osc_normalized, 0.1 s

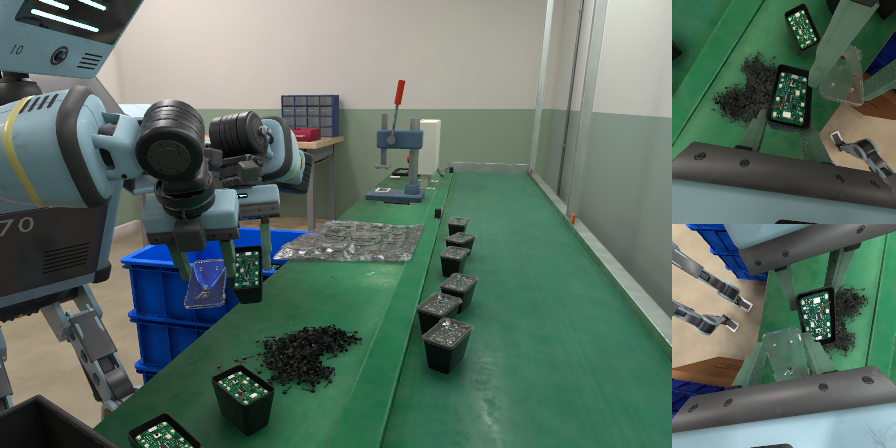R 567 80 164, -29 34 -89, 69 72 4, 51. L 556 161 145, 29 -18 -94, -68 -73 -7, 43. Camera 1098 -254 390, -63 73 -26, 75 66 0

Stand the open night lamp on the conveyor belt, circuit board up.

[-0.004, -0.052, -0.073, -0.061, -0.062, 0.036, 0.25, 0.139, 0.004, -0.013, -0.032, -0.071, 0.086, 0.44]
